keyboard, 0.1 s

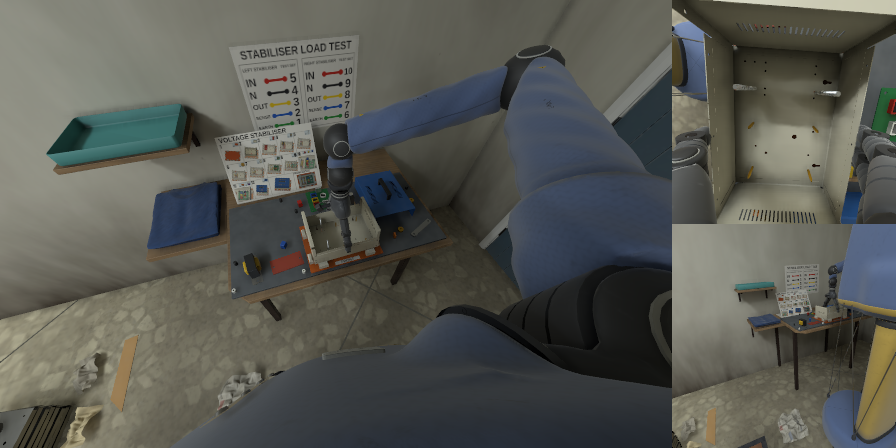R 12 695 511, 0 100 0, -30 0 96, 152, tips 0 -100 172, 15 98 174, -15 98 174. Base. Head -17 53. Camera 1583, 0 80 60, 100 0 0

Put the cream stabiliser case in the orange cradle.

> f2
